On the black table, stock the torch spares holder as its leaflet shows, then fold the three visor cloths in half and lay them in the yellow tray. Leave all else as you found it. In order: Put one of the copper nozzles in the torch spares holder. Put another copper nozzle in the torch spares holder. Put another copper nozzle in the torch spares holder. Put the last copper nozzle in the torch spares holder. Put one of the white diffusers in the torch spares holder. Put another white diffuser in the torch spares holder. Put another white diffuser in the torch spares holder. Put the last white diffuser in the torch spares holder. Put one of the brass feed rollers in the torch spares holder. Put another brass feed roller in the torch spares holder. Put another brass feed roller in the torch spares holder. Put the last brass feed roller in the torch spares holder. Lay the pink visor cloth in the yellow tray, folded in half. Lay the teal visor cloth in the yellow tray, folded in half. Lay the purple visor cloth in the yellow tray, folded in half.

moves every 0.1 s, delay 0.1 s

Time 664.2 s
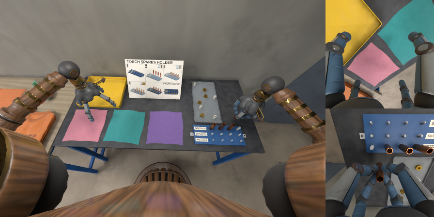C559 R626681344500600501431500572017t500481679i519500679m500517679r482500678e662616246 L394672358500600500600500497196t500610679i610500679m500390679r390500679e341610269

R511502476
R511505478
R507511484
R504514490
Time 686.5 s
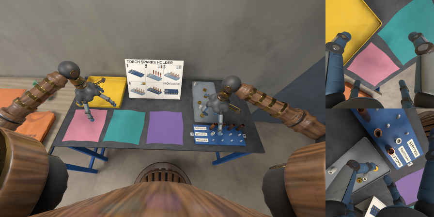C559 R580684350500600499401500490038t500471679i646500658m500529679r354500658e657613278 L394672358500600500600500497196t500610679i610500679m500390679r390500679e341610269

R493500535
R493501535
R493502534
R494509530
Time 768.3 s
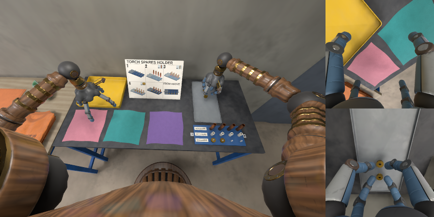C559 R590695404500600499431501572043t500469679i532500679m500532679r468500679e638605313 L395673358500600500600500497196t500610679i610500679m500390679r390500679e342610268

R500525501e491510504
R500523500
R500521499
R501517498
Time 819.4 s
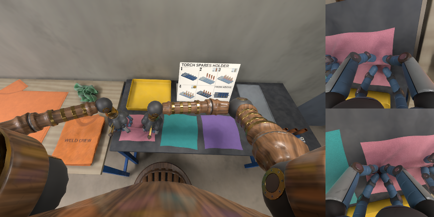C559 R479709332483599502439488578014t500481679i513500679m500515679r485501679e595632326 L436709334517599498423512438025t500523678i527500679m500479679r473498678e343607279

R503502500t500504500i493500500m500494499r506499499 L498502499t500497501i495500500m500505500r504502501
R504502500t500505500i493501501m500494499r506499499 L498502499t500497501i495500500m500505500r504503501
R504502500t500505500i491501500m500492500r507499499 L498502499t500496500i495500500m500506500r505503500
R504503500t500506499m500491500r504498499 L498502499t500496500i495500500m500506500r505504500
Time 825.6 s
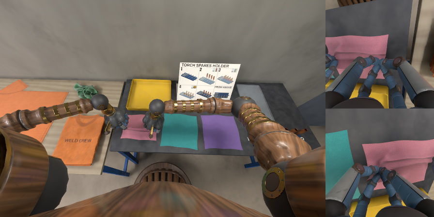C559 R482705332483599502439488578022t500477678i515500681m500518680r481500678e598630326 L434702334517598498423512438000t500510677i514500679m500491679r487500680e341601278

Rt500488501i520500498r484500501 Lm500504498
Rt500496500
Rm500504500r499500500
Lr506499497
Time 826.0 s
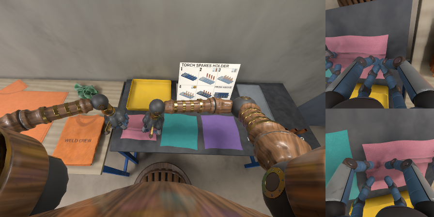C559 R482705332483599502439488578050t500465679i535500679m500534679r465500679e598630326 L434702334517598498423512438000t500510677i514500679m500491679r487500680e341601278

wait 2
R499499495502499498500 L503501495502499502500t500500499m500502498r505499497
R497499491504498496500 L505501491505497504500t500508501i505499499m500493499r496500498
R495498488506498494500 L506501488506497505500t500520502i517499501m500480501r484500500
R495498487506498493500 L506502487507496506500t500525502i522499501m500473501r478499500
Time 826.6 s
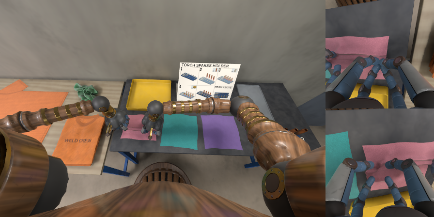C559 R481705330486599504437488577050t500465679i535500679m500535679r465500679e595630327 L435702332515599502424512437003t500512677i514500679m500490678r486501679e341603277

R495498487506497493500e475495512 L507502487507496506500
R496498488506497493500e474494512 L508502487507496506500t500508500i510500500m500488500
R496499489506498494500 L507502488507497506500m500496500r496500500
R497500490504498495500 L506502490505497505500i501501500
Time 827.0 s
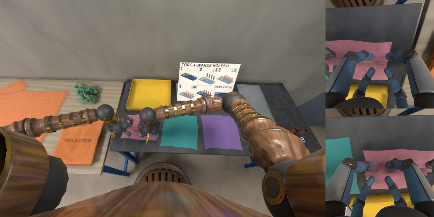C559 R479704326496599513433487573050t500465679i535500679m500535679r465500679e585628332 L437703328506599512426512433052t500536679i535499679m500465679r466500679e343608275

R498502493502499497500 L504504494503498503500t500499500i500501500
R500505497 L502506498
R501508499 L501508499i499500500m500501500
R501509499 L501508499
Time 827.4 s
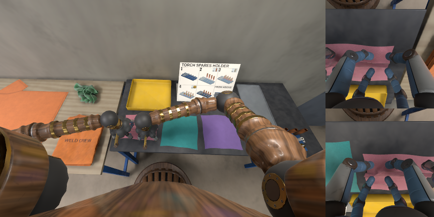C559 R478705323500599517431488572050t500465679i535500679m500535679r465500679e579628333 L439705326501598518428513432052t500536678i536500679m500464679r465500679e345613275

R501508499501500500500 L501507499t500499500r501500500
R501507499 L501506499
R501504499500500500500 L501504499
hold
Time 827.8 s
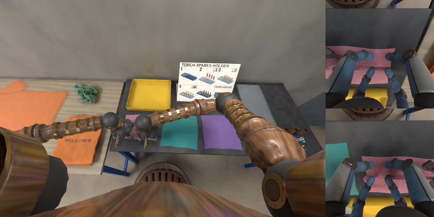C559 R478709323501598518431488572049t500465678i535500679m500535679r465500679e579630332 L439709326501598517428512432050t500534678i535499679m500465679r465500679e346614275

Li500501500
Rt500499501 Lt500501501
hold
R500501496 L501501496
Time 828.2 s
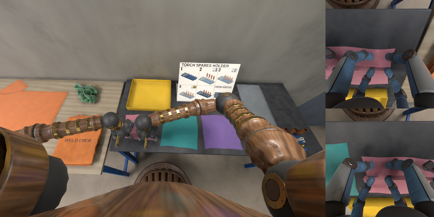C559 R478709323501599517431488572049t500466678i534501678m500535679r465500679e579630332 L439709326500599517427512432050t500534678i535499679m500465679r465500679e345614275

R500501493i501499501 L501502493
R500501490t500498502 L500501490i500502500
R500501489 L501501488t500503502
R500501487t500496502i503498501e497501500 L501501487t500504502
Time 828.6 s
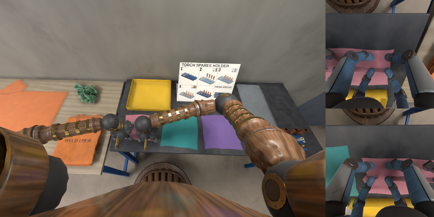C559 R478709321501598517431488572047t500468678i533501678m500535679r465500679e579631331 L438709323500598517428512432048t500532678i533499678m500465679r465500679e345614273

R501501486t500495502 L501501487t500505502i502502501
R501501486t500494502 L500501487t500506502
R501501487t500494502i503499501 L500501486t500507502i503501501
R501501487t500493502i503499501 L500501486
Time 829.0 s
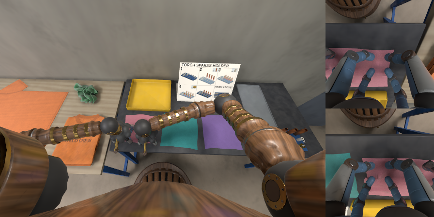C559 R478709316501598517431488572047t500468678i534500679m500535679r465500679e578631331 L438709319501598518427513432048t500532678i533500678m500465679r465500679e344614270

R500501486 L500501486t500507503
R500502485 L500501486t500507503i503501501
R500502486t500494502i503499501 L501501486
R501502486 L501502486i503500501
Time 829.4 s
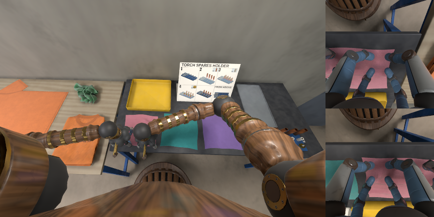C559 R478709311501598517431488572048t500467678i534500679m500535679r465500679e576633330 L438709314500598518427513432049t500533678i535501679m500465679r465500679e343614267

R501502487t500493502 L501502487
R501502487 L500502487t500508503
R501502487e496501499 L500502488
R500502488t500493503 L500502488i502501502
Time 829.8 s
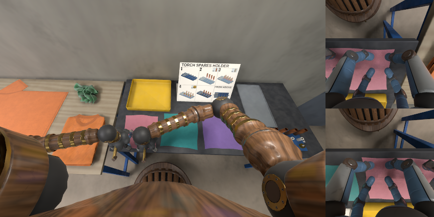C559 R478709306501598517431488572049t500466678i534500679m500535679r465500679e575635329 L438709309500598518427512432049t500533678i535500679m500465679r465500679e343614264

R500502489 L501502489
Ri504499502 L501502493t500509503
Li503502501
R501502497
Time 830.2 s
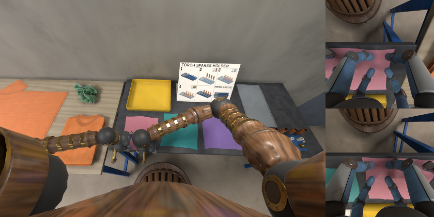C559 R477709304501598517431488571049t500466679i534500679m500535679r465500679e574635329 L438709307500598518428513432050t500534679i534499679m500465679r465500679e342614263

Li504502501
R501501497t500490503i507499502m500503500r497500500 Lt500511503i506502501m500498500r497500500
R501498497t500483502i514499501m500509500r492500500 L500498497t500518502i513502501m500492500r492500500
R501495498t500476501i521499500m500514500r487500500 L500494497t500526501i521502500m500487500r487500500
R502492498t500472499i523500499m500517500r483500500 L500492498t500529499i523500499m500483500r483500500
R502491500t500476498m500518500r482500500 L501491499t500516498i516499499m500482500r482500500
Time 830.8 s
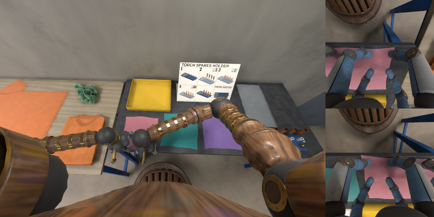C559 R477708304501599517431488572079t500446680i550499680m500545679r456500679e574635329 L438707306501598517428512432080t500555680i549502679m500456679r456500679e342613263

R501493503500500503500t500489499i513501500m500518500r481500500 L502493502499501498500t500508499i513499500m500481500r481500500
R501495506499500505500t500496500i511501500m500517500r483500500 L503495506498501495500t500505500i512499500m500482500r482500500
R502496508498500506500r488500500 L503496508498501494500t500503500m500488500
R502496509498499507500 L503496508498501493500
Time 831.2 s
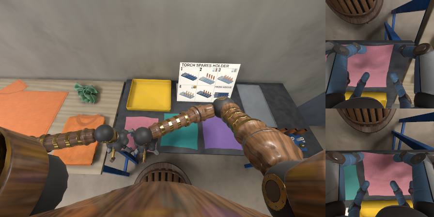C559 R478705305497599517432486572114t500430679i565500679m500563679r437500679e577634329 L439705308504599516428514433112t500568679i564501679m500437679r437500679e341610263

R502496509498499508500t500501500 L503496509497501492500
R502495510498500509500 L503495510497501492500
R502495511498500509500 L504495510497501492500
R502495511498499509500 L503495511497501491500
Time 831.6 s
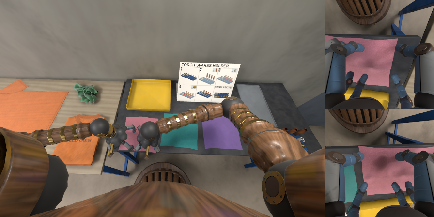C559 R478703310486598513433480572119t500430679i569500679m500569679r430500679e588633328 L440703312515598512428519433119t500569679i569500679m500431679r430500679e339605263

R502495511497499509500e526494495 L503495511497501491500
R502495511497500509500e525494494 L503495511497501491500
R501495511498500509500 L504494511497501491500
R502495511498500509500 L503495510497501491500
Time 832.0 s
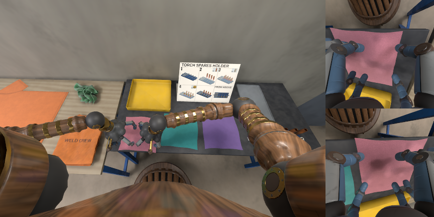C559 R477701315473596509436475572119t500430679i569500679m500569679r430500679e599631325 L442701317528596507430525433120t500570679i570500679m500431679r430500679e337599264

R502495511497499509500 L503495510497502491500
R502496510497499509500 L504496510497502492500
R502496510498500509500 L503496509498501492500
R502496509498500508500 L503496509498500493500
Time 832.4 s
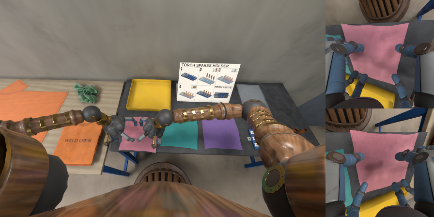C559 R477699320461592505439470573119t500430679i569500679m500569679r430500679e609630321 L443699322540592501432530433120t500570679i570500679m500431679r430500679e336594267

R501496508498500507500 L502496507498501493500
R501497507499500506500 L502497506498501494500e501497507
R500501504 L503501504
R498505501 L505505501
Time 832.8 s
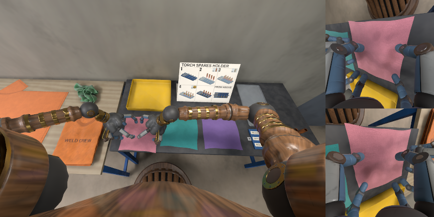C559 R477698324451587503442465574119t500430679i569500679m500569679r430500679e615630317 L444698326550587498435535433120t500570679i570500679m500431679r430500679e336592269

R497507499500500501500 L505507499
R498507499 L504507498500500500500
R500504499 L503504498
hold
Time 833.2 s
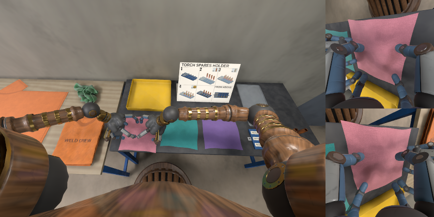C559 R475701324450587503443465574119t500430679i569500679m500569679r430500679e614631316 L446701326550587497435535433120t500570679i570500679m500431679r430500679e337595269

R501500499
hold
L500500499
R501502499 L500502499
R501504498 L501504500
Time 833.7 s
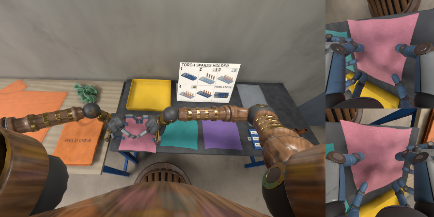C559 R475701324450587503443464574119t500430679i569500679m500569679r430500679e614631316 L446701326550587497435535433120t500570679i570500679m500431679r430500679e337595269

R501505498 L501505500
R501505499 L501505499
R501504499 L501503499
R501502499 L501502499
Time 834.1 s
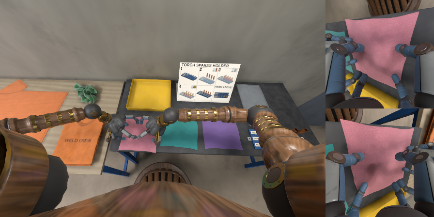C559 R476703324450587503443465574119t500430679i569500679m500569679r430500679e614632316 L446703326550587497435535433120t500570679i570500679m500431679r430500679e337597270

R500502499 L501502499
R500502499 L501502499
Rt500499500 Lr500501500
hold
